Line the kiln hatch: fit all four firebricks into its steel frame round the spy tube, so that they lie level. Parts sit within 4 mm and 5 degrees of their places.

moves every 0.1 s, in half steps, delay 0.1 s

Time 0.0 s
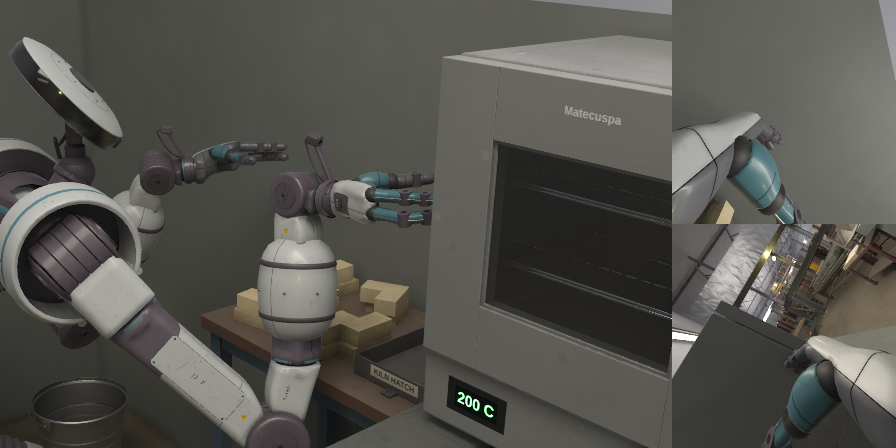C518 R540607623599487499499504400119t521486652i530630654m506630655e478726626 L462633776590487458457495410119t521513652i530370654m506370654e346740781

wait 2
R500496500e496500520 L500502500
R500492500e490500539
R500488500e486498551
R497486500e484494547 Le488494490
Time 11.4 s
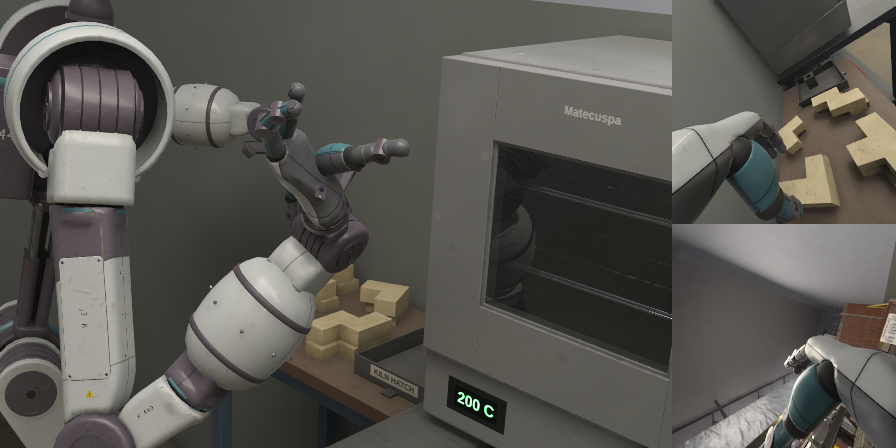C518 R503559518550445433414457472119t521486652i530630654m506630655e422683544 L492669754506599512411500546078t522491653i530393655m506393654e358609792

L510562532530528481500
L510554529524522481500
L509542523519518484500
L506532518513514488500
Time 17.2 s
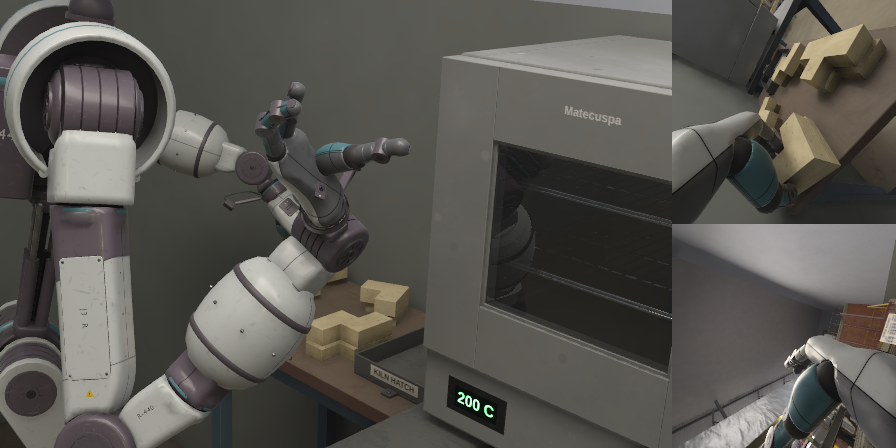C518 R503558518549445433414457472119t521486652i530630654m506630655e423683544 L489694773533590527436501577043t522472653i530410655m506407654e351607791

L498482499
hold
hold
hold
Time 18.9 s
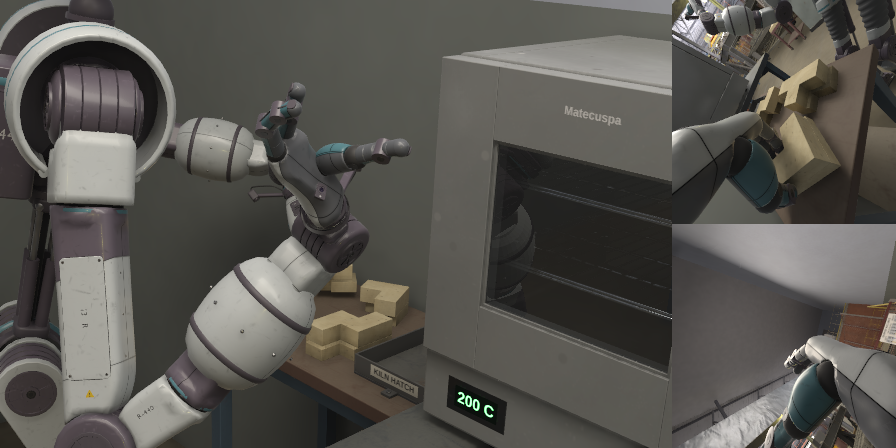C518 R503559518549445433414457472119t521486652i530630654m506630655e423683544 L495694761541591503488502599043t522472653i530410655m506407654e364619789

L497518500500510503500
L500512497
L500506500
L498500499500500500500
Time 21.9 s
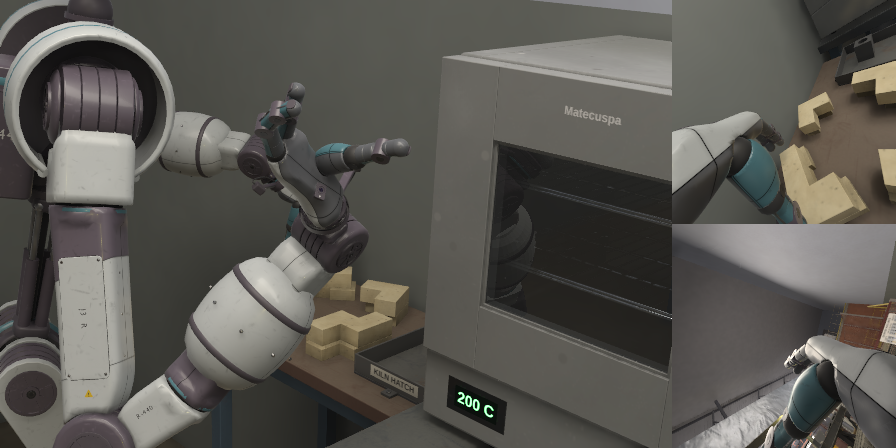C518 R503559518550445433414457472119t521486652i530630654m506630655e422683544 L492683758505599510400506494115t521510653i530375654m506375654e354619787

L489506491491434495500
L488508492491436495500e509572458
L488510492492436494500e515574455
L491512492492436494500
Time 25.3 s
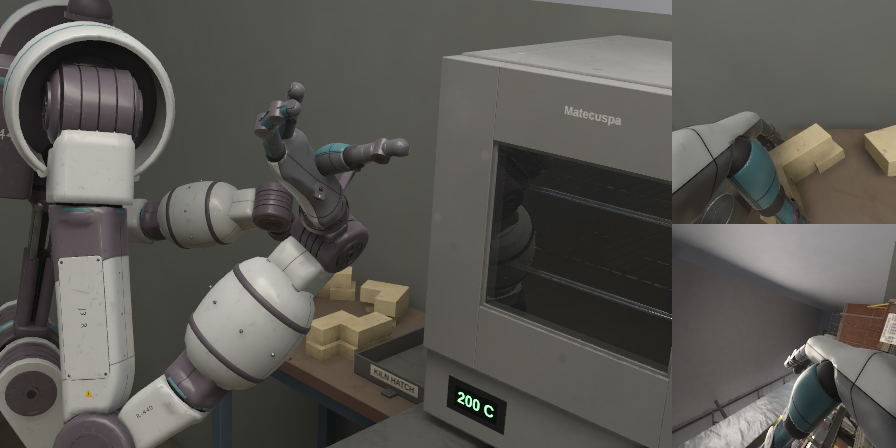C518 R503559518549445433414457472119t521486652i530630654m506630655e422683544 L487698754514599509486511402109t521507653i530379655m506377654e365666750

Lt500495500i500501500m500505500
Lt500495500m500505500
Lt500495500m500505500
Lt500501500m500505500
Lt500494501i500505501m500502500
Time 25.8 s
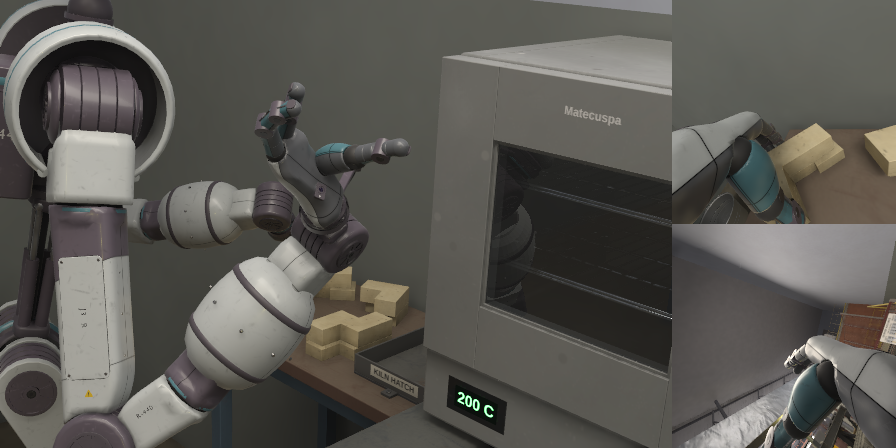C518 R503559518550445433414457472119t521486652i530630654m506630655e422683544 L488698754514599509486511402096t521500653i530382655m506385654e365666750

Lt501483501i500513501m500505500
Lt501471500i499519501m500509500
Lt501469499i499520501m500510499
Lm500510499
Li500520501
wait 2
L500486500501502498500
L500468500501508498500
L501444498501518498500
L505424494500528500500
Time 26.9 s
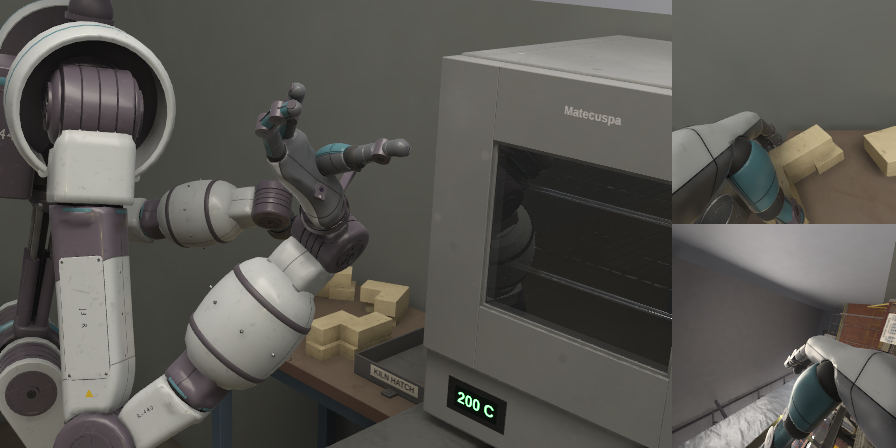C518 R503559518550445433414457472119t521486652i530630654m506630655e422683544 L488696754515599509484511402093t521498653i530384655m506386654e365665751

L517414480498540499500e499458551
L533414465500548497500e510456553
L549434445500554497500e523466541
L562458427498556499500e537480524
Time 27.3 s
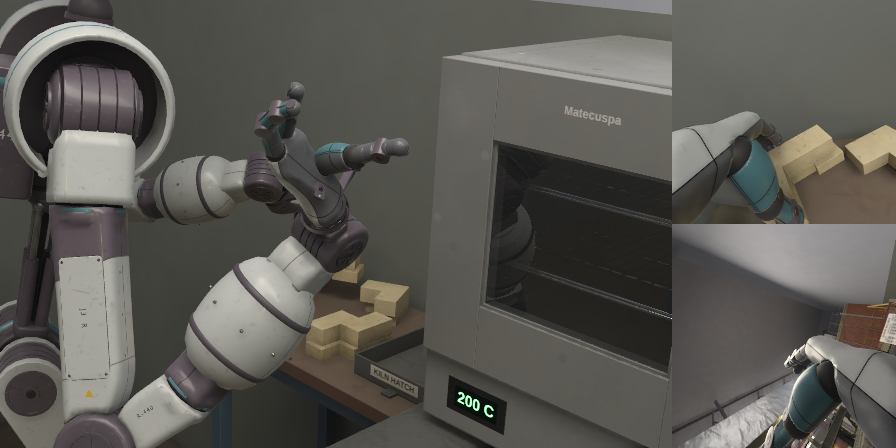C518 R503559518549445433414457472119t521486652i530630654m506630655e422683544 L491680750517598504460511409093t521498653i530384655m506386654e365658760

L571480416498556499500e545492512
L575490414498556499500e548496509
L575496414497556497500e550496506
L577496416497558497500e554494504
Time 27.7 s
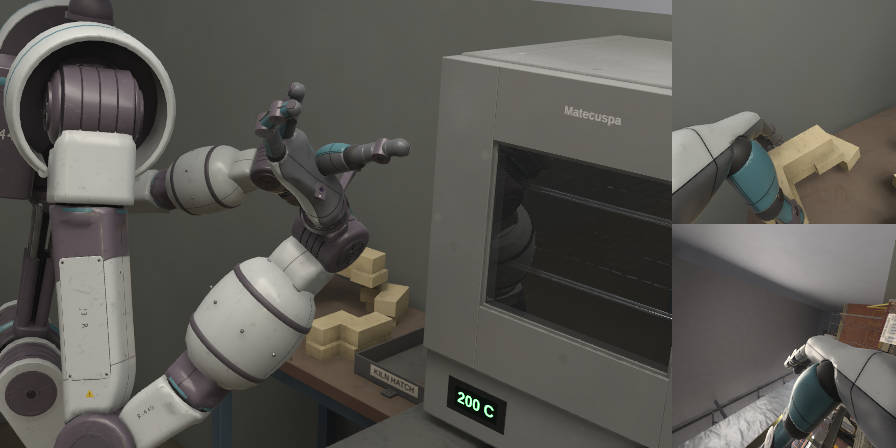C518 R503559518549445433414457472119t521486652i530630654m506630655e423683544 L505675735517599498428510431093t521498653i530384655m506386654e374655764

L575496417497558497500e558494502
L577494416498556496500e564492502
L575496414495556496500e571490500
L576496413495556496500e578488498
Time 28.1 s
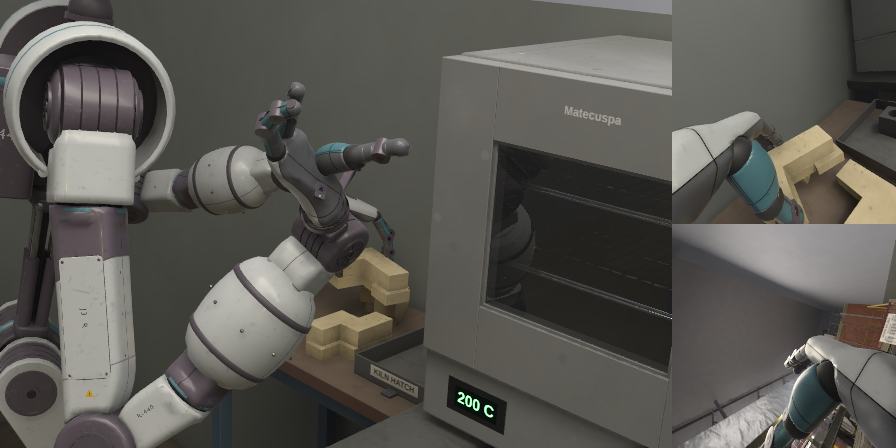C518 R503559518549445433414457472119t521486652i530630654m506630655e422683544 L520675718514599491407510464093t521498653i530384655m506386654e387654764

L577496416495556496500
L576496413497556497500
L578494414496556499500
L578494414496556499500t503469499i499519501m500510500
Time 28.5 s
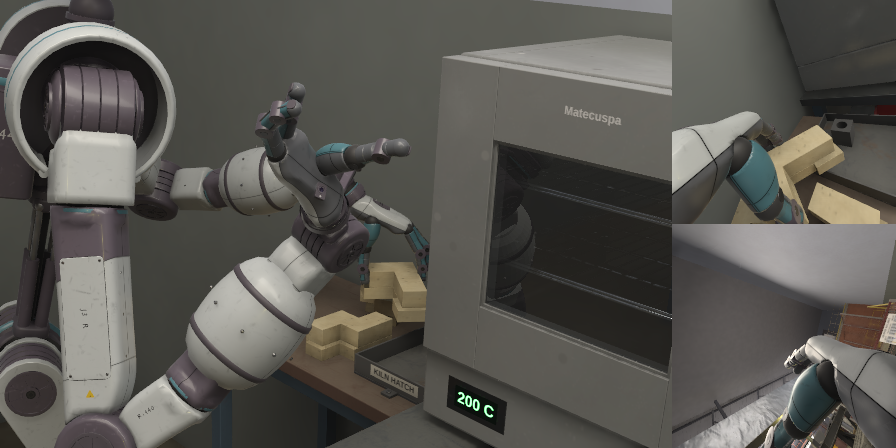C518 R503559518549445433414457472119t521486652i530630654m506630655e423683544 L535676701510598485401510502093t520498653i530384655m506386654e405651763

L578494414496556499500
L576496413496556499500
L575496414496554499500
L571496419496550499500
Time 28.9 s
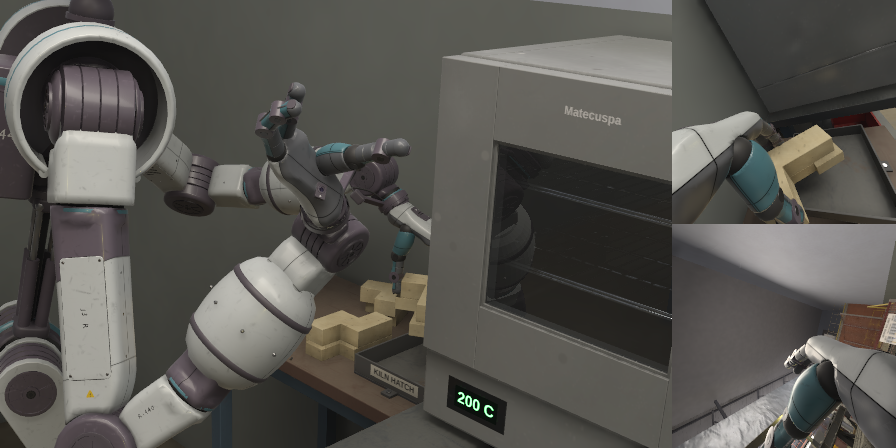C518 R503559518549445433414457472119t521486652i530630654m506630655e423683544 L550676684502598482409509540093t521498653i530384655m505386654e426646757

L564496428496546499500
L557498436497540497500
L548502446498534499500
L539504454498528499500
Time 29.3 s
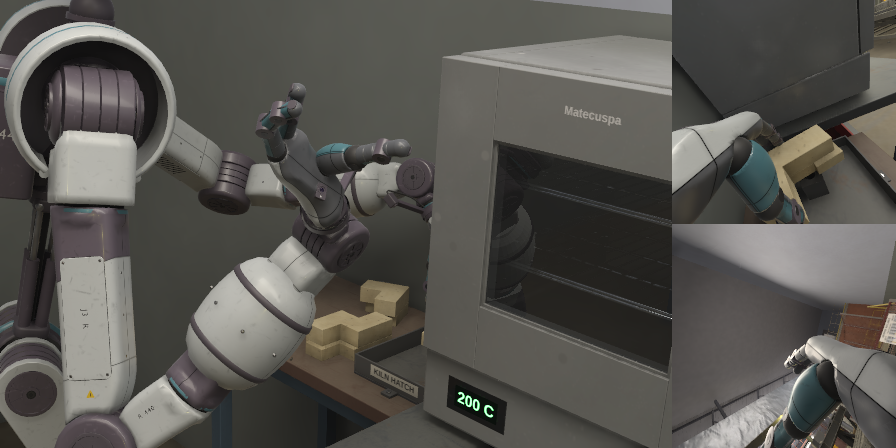C518 R504559518549445433414457472119t521486652i530630654m506630655e423683544 L563676669496598480426510567093t521498653i530384655m505386654e446641746

L530506465497522500500
L522506474498514499500
L513502485500508500500
L502498494500502500500
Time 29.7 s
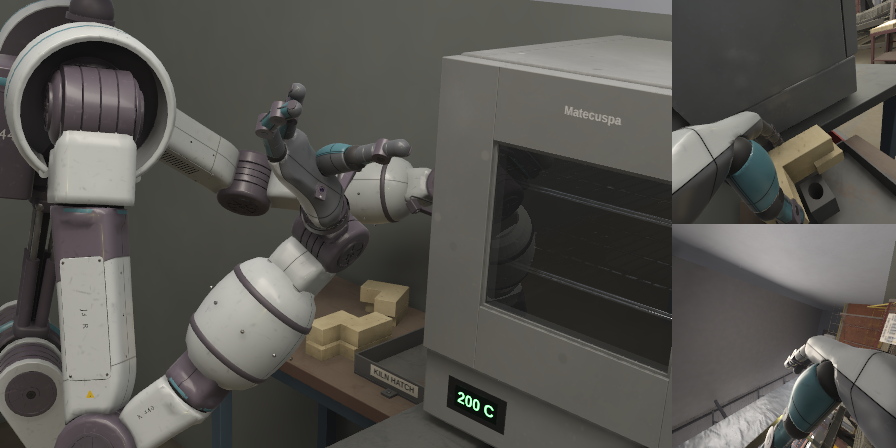C518 R504559518550445433414457472119t521486652i530630654m506630655e423683544 L569678662493598481439511578093t521498653i530384655m505386654e456638736

hold
hold
hold
L496502499497500500500
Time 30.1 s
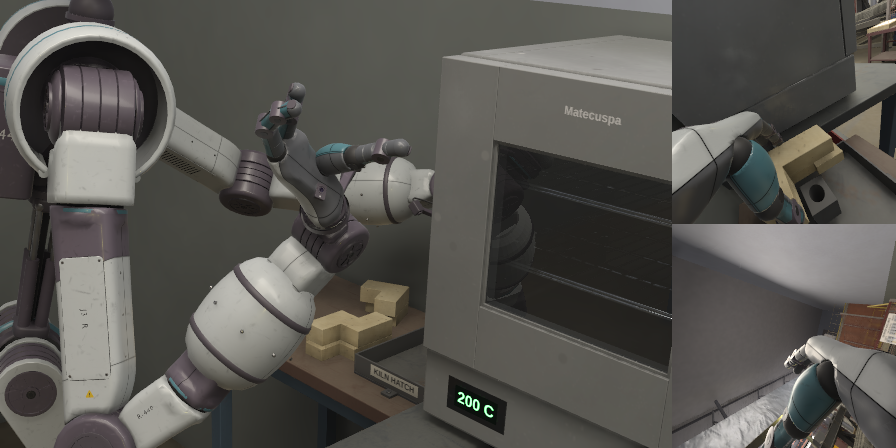C518 R503559518550445433414457472119t521486652i530630654m506630655e423683544 L570678661492598481439510579093t521498653i530384655m505386654e457638735

L494510498494500500500
L493516499
L496516499
L497518500
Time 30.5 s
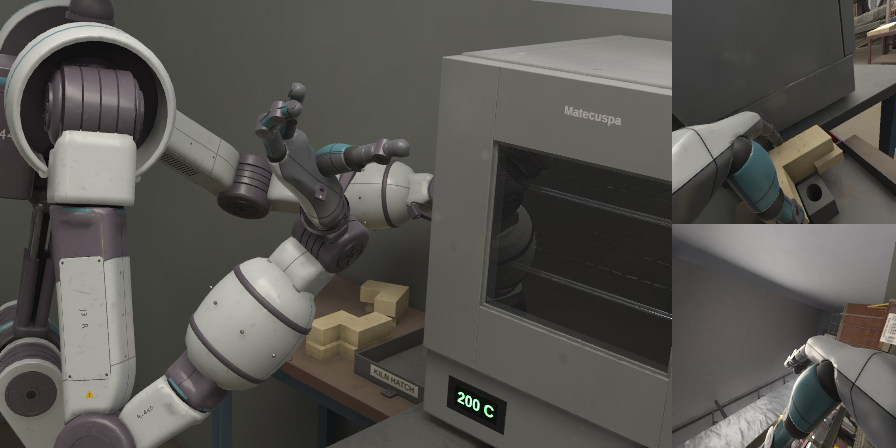C518 R504559518550445433414457472119t521486652i530630654m506630655e422683544 L569680661492597479439512579093t521498653i530384655m505386654e456640735

L500522500
L500518500
L500512500
hold
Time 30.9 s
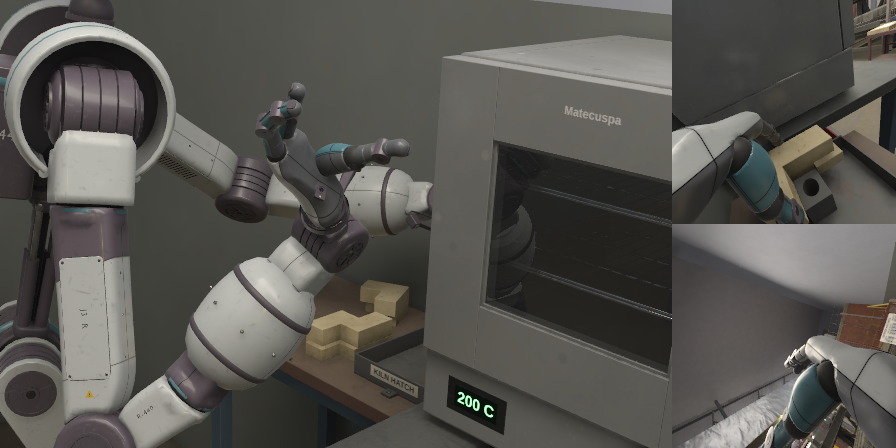C518 R503559518550445433414457472119t521486652i530630654m506630655e422683544 L569685661492597479439512579093t521498653i530384655m505386654e455642734

hold
hold
hold
hold
L498498499499502502500
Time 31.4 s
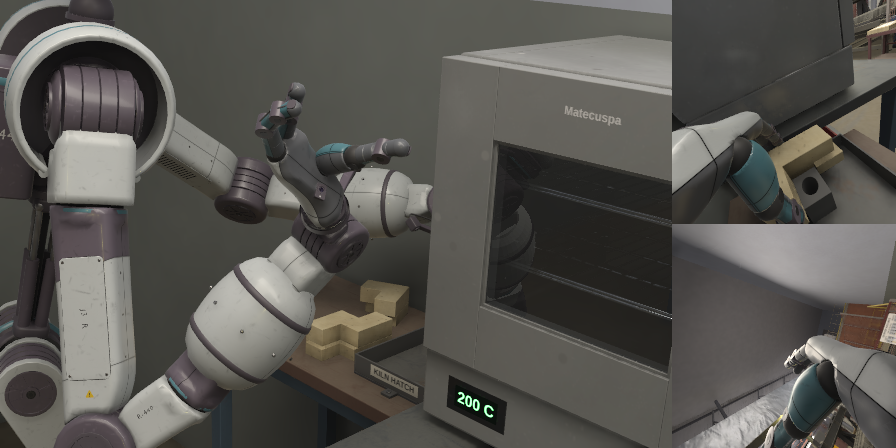C518 R503559518550445433414457472119t521486652i530630654m506630655e423683544 L569686661492598479439512579093t521498653i530384655m505386654e455642734

L498500499500502503500
L498502499
L499504502
L499510502
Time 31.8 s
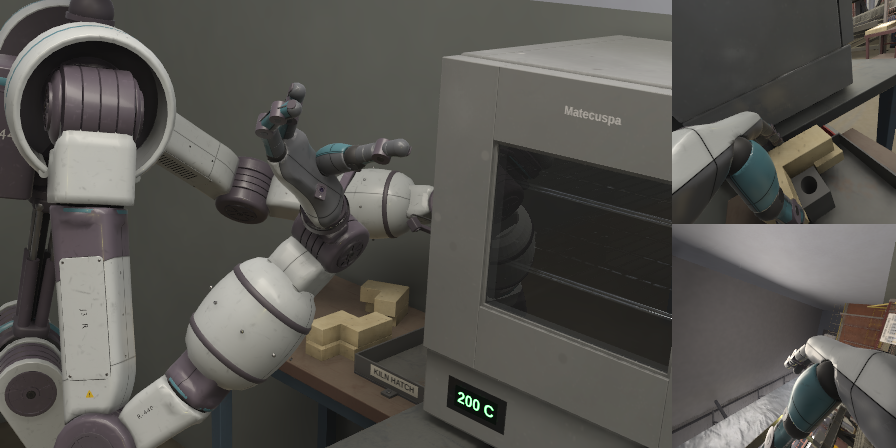C518 R503559518550445433414457472119t521486652i530630654m506630655e423683544 L569687660491597480440511579093t521498653i530384655m505386654e456642733

L500516500
L500520500
L498520499
L500518500
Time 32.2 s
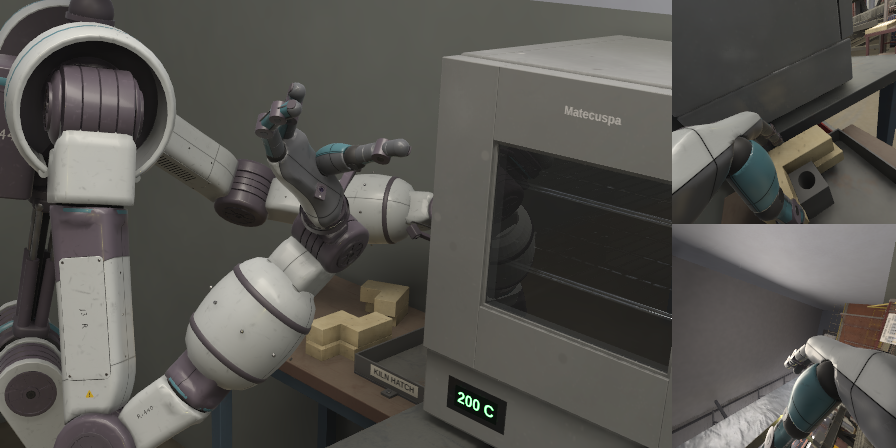C518 R503559518550445433414457472119t521486652i530630654m506630655e422683544 L569691661491597480440511579093t521498653i530384655m505386654e455643732

L500518500
L500514500
L500512500
L500508500e500498503
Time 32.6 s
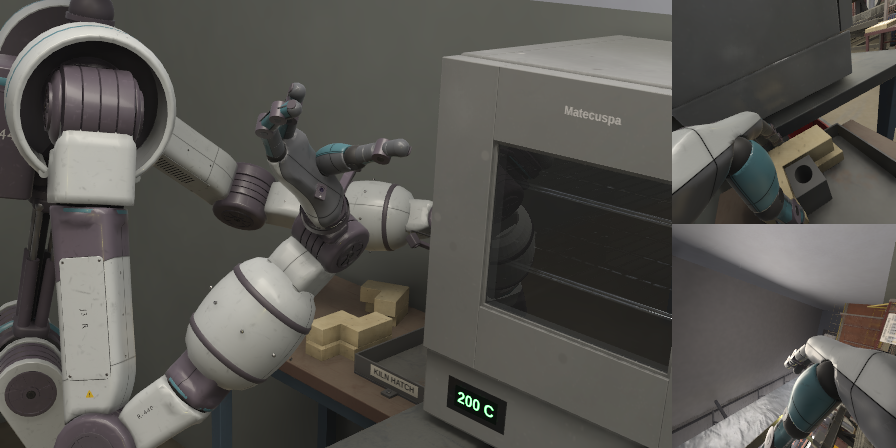C518 R503559518550445433414457472119t521486652i530630654m506630655e423683544 L568695660491597480440511579093t521498653i530384655m505386654e455644731

L500506500
hold
Lt501470499
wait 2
L499502502500500500500t500485501i500510501m500505500
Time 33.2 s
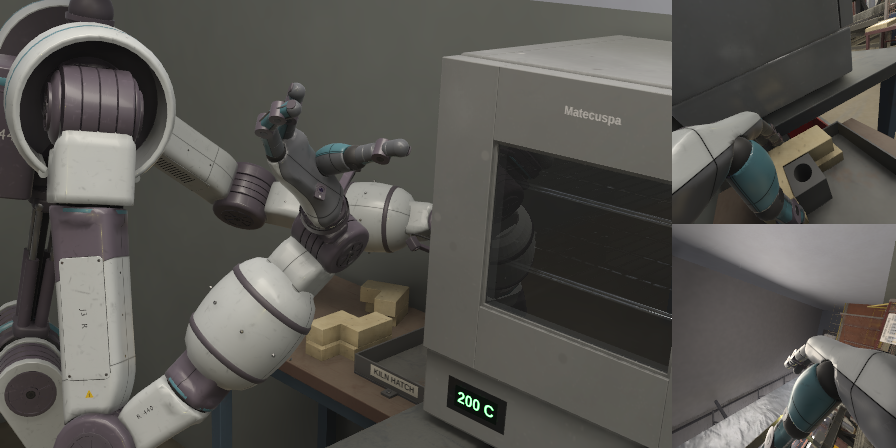C518 R503559518550445433414457472119t521486652i530630654m506630655e422683544 L569696660491598480440511579093t521498653i530384655m505386654e455644731

L499500502t501500500i500500501m500501500
Lt500501500i500499500m500499500
L500498500
L500486500t500501500i500501500m500499500
L499470502i500499500
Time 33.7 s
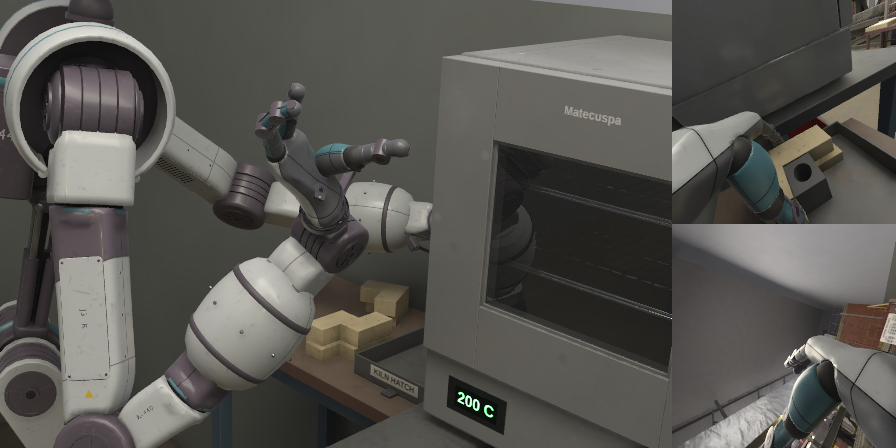C518 R503559518550445433414457472119t521486652i530630654m506630655e422683544 L569696660491598480440511579098t521500653i530381655m505384654e455644731

L496448505503506497500t500505500i500496500m500495500
L488434505505514497500t500508500i500492500m500490500
L466432518507524495500i500495500m500492500
L442442532510530495500i501500500m500497500
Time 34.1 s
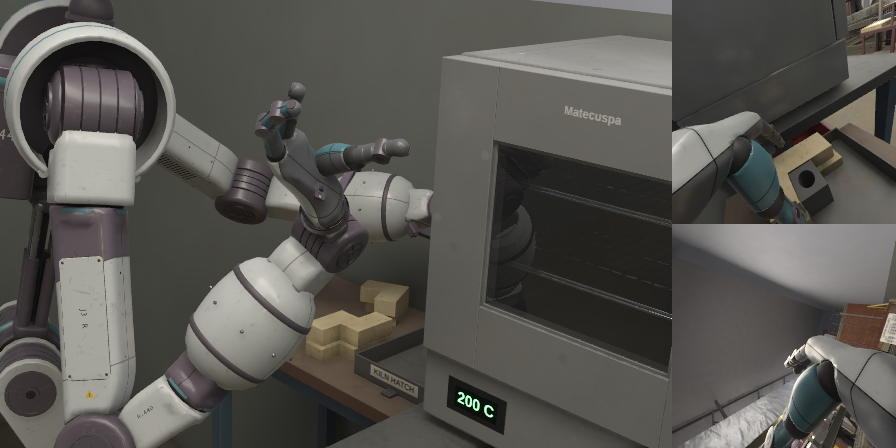C518 R503559518549445433414457472119t521486652i530630654m506630655e423683544 L568688661492598482443510582109t521506653i530375655m505378654e455641734

L420464548511534493500i500502500
L408484553511534491500i500498499
L401498558509536492500e441496570
L401500558509536492500
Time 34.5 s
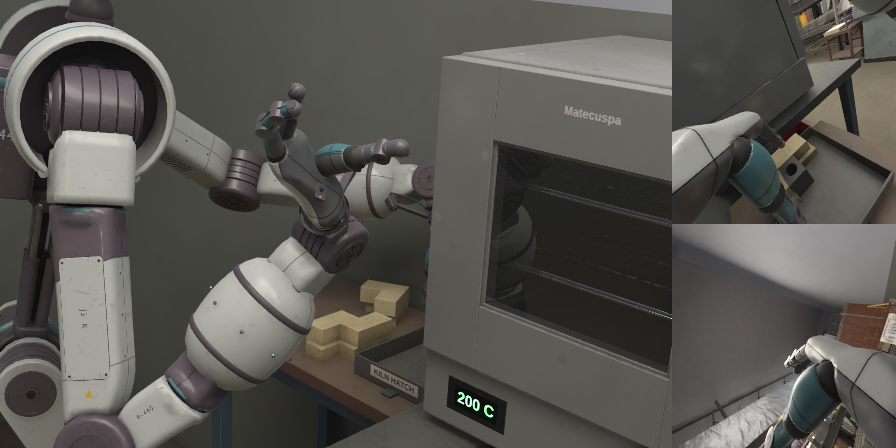C518 R503559518550444433414457472119t521486652i530630654m506630655e422683544 L553679669495599491463506593111t521509653i530380656m505375654e449639745

L404498558509536492500
L403502556508536491500
L400502557508536491500
L400500559506536490500
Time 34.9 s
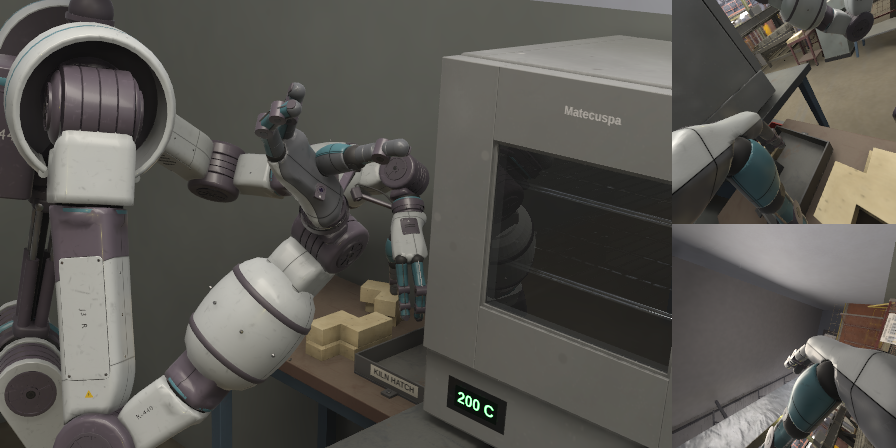C518 R503559518550445433414457472119t521486652i530630654m506630655e422683544 L534680681501600498487502599111t521509653i530380656m505375654e435638758

L400502559506536490500
L401502561503536490500
L401502558503536490500
L400502559503536490500e414472555
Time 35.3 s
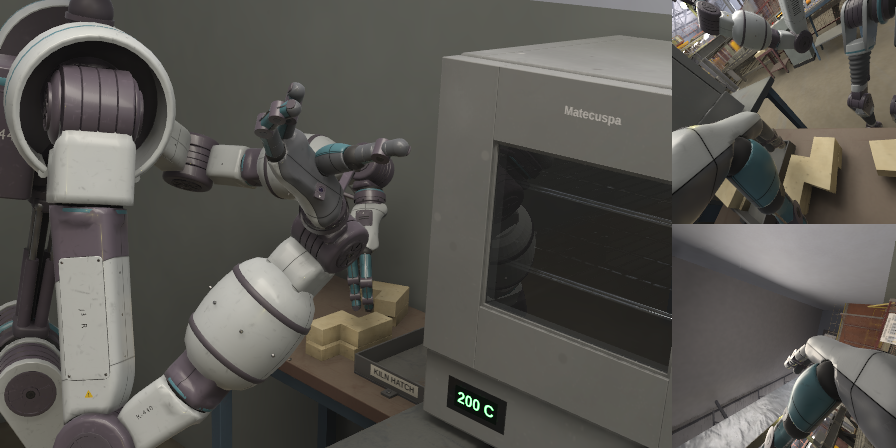C518 R503559518550444433414457472119t521486652i530630654m506630655e422683544 L514679692511599501512498599111t521509653i530380656m505375654e419636770

L400502559503536490500e411466553
L401502561502534488500e408464550
L404504558502534488500
L409508554501532490500
